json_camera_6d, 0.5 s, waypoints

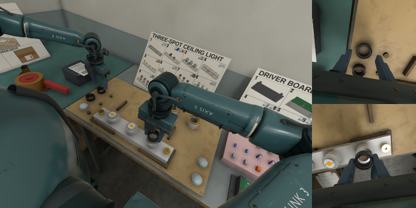R -8 106 496, -13 71 69, 86 43 -28, 41. L -279 -99 716, -12 71 70, 86 43 -28, 57. Base. Camera 512, 13 -71 -70
{"right": {"position": [-0.008, 0.106, 0.496], "rotation": [0.498, -0.556, 0.666, 0.857, 0.432, -0.279], "gripper": 0.041}, "left": {"position": [-0.279, -0.099, 0.716], "rotation": [0.495, -0.565, 0.660, 0.860, 0.428, -0.279], "gripper": 0.057}, "base": [0.000, 0.000, 0.000]}

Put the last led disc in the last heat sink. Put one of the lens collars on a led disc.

{"right": {"position": [-0.009, 0.114, 0.504], "rotation": [0.498, -0.556, 0.666, 0.857, 0.433, -0.279], "gripper": 0.032}, "left": {"position": [-0.279, -0.099, 0.716], "rotation": [0.495, -0.565, 0.660, 0.860, 0.428, -0.279], "gripper": 0.057}, "base": [0.000, 0.000, 0.000]}
